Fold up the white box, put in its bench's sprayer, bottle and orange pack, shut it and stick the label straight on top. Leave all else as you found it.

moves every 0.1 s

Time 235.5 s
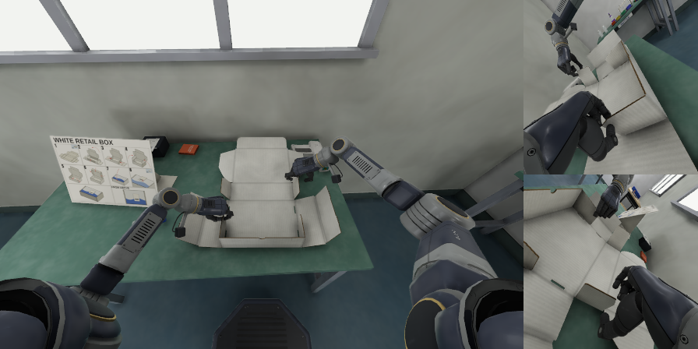C548 R540646374495598517400495503030t516515610i516576608m506544575r490540566l478539560e597588297 L464659334516598513404519478000t516463606i519449608m506455563r490457556l478458550e402616256 E500548

R500505500t501512494i501490499 L497505499514492502500
R500503500t500510498i501488500 L497505500512493502500
R499502500t501510499i501495500 L497505500508495501500
R499502499i501495500 L497505501505497500500
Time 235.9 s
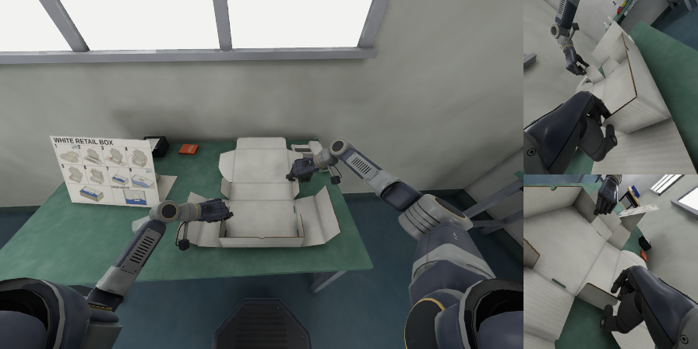C548 R540647375495598518400495503012t517527606i518565608m506543574r490540566l478539560e596589298 L464658335513595529406521473000t515463605i519448608m506455563r490457556l478458550e407621245 E500548

R499502499t501504500 L497505501503498500500
Rt499496500i500498499
Rt500501498i501493497m500500499r500500498l501500498
Rt501508496i502487494m500500497r500500497l501500497
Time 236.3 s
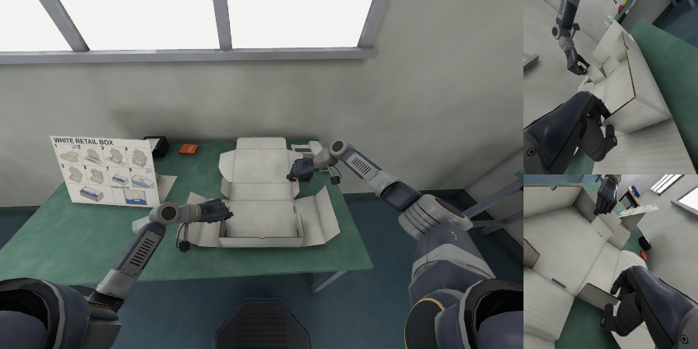C548 R540647375495598518400495503008t517529605i519559606m506543572r490540565l479539559e596589298 L464658335513594530406521473000t515463605i519448608m506455563r490457556l478458550e407622243 E500548

Rt502514494i503486493m500500497r500500497
Rt501512495i502489495m500500497r500500497l501500497 Lt505487495i504517486
Rt501509497i501492498m500500497r500500497
R499499498t501509497m500500497r500500497l500500498
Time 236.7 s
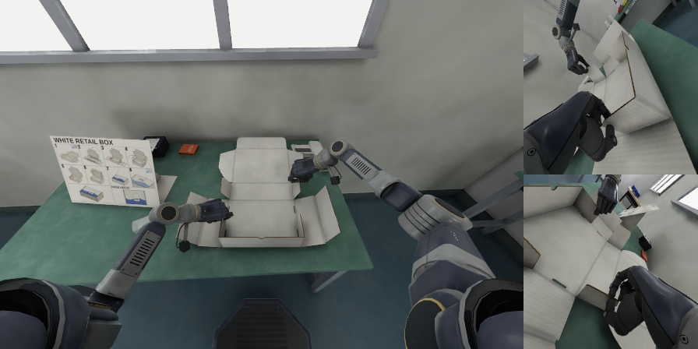C548 R540647374495598518400495503000t518536604i520551604m506543568r490540561l479539555e596589297 L463658335513594530406521473000t515463605i519448608m506455563r490457556l478458550e407622243 E500548

R499498489503500499500t501510496i501490497m500500497r500500497l500500498
R498497480506500498500t502512494i502489494m500500497l500500498
R498498475507500498500t502513494i503488494m500500497r500501497l500501498
R498500474507500498500t502513493i503487493l500501498e519505476
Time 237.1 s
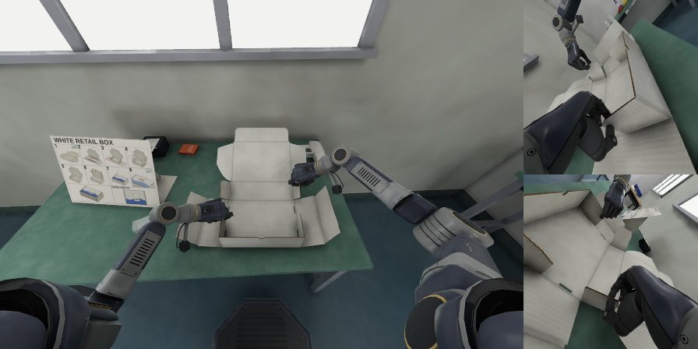C548 R540646366497596526400496503000t518537605i519551606m507544564r490540558l479540553e603592290 L463658335513594530406521473000t515463605i519448608m506455563r490457556l478458550e408622243 E500548

R498503474506500498500m500501498
R498505474506501498500
R498507475506501498500m500501499r500501499l500501499
R499509475506500498500
